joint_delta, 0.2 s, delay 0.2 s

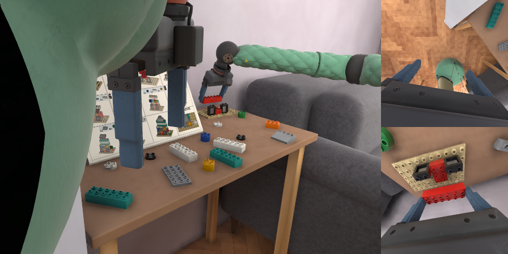R joints 78 50 -75 93 -119 82 59, 925 -351 810, 40 -12 -91, 29 96 0, 94. L joints 79 93 -51 141 112 -106 76, 407 434 995, 0 0 -100, 41 -91 0, 110. Torso joints 479. Base. Camera 177 645 1113, 62 -71 -34, -75 -66 3

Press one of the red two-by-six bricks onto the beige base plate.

R494498497497490494501490 L500500500500500500500500 B500500500
